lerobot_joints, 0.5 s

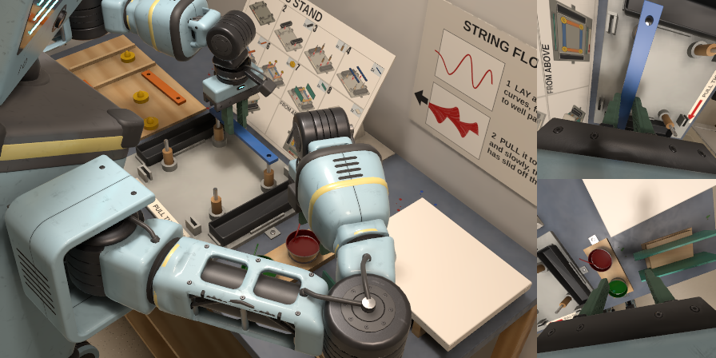R joints 113 71 -80 128 92 -95 76, 394 -317 147, 0 0 -100, -33 -94 0, 62. L joints 112 12 -86 84 84 -93 -26, 523 15 105, 1 1 -100, -99 13 -1, 21. Torso joints 400. Base. Camera -193 -803 995, 51 51 -69, 71 -71 -1
{"right_j1.pos": 112.7, "right_j2.pos": 71.0, "right_j3.pos": -80.2, "right_j4.pos": 128.0, "right_j5.pos": 92.1, "right_j6.pos": -95.1, "right_j7.pos": 76.3, "right_grip.pos": 57, "left_j1.pos": 112.0, "left_j2.pos": 12.4, "left_j3.pos": -86.1, "left_j4.pos": 84.0, "left_j5.pos": 84.1, "left_j6.pos": -92.6, "left_j7.pos": -26.2, "left_grip.pos": 19, "t1.pos": 400.3, "forward.pos": 0.0, "left.pos": 0.0, "turn_left.pos": 0.0}

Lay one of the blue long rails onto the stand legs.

{"right_j1.pos": 112.7, "right_j2.pos": 71.0, "right_j3.pos": -80.2, "right_j4.pos": 128.0, "right_j5.pos": 92.1, "right_j6.pos": -95.2, "right_j7.pos": 76.3, "right_grip.pos": 57, "left_j1.pos": 111.2, "left_j2.pos": 12.7, "left_j3.pos": -86.4, "left_j4.pos": 84.4, "left_j5.pos": 83.4, "left_j6.pos": -92.0, "left_j7.pos": -26.1, "left_grip.pos": 11, "t1.pos": 400.3, "forward.pos": 0.1, "left.pos": 0.0, "turn_left.pos": 0.0}
